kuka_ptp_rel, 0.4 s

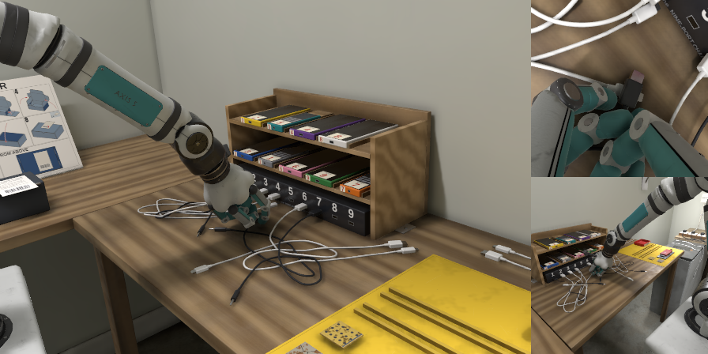R joints -8 7 123 13 18 82, 600 94 12, 51 14 -85, 10 -99 -11, 17, tips 0 -18 145, -21 7 91, 11 15 146, 13 1 116, 9 -10 116. Torso joints 450. Base. Camera 159 -779 459, 45 82 -34, 86 -50 -7

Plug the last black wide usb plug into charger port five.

GRIP(12.3)
SET_thumb({thumb_x 0.0, thumb_y 2.4, thumb_z 1.4})
SET_middle({middle_x -2.0, middle_y -2.2, middle_z 0.1})
